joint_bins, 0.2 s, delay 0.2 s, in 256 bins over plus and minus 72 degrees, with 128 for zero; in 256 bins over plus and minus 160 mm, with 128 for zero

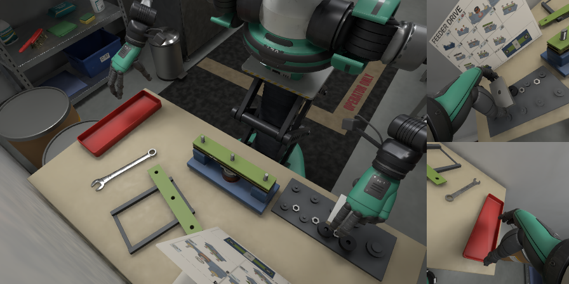R joints 87 102 -79 139 -117 64 -125, 404 -341 956, 0 2 -100, 98 -19 0, 96, tips 15 -12 123, 21 106 124, 4 106 125, -13 107 122, -28 104 102. L joints 116 105 -106 132 69 -62 32, 415 367 950, -1 0 -100, -100 1 1, 75, tips 15 -3 124, 24 -93 126, 7 -93 125, -10 -42 56, -22 -42 51. Torso joints 231. Base. Camera 772 282 1542, -46 -38 -80, -60 80 -3

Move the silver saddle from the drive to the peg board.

128 128 128 128 128 128 128 255 128 128 128 128 128 128 128 128 128 128 128 128 128 128 128 127 132 125 119 133 134 114 159 128 128 128 128 128 128 128 128 128 128 128 128 128 128 128 127 128 128 128
